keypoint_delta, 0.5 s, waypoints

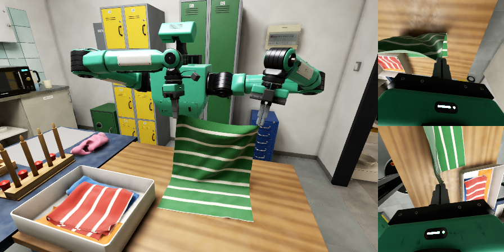R -53 227 673, 4 99 -14, -28 -13 -95, 1. L 251 223 587, -17 98 -9, 88 11 -45, 2. Base. Camera 516, 0 38 93, 100 0 0

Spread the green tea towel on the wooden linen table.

R508538526505499518507503527 L508538526502502523510502519 B500500500
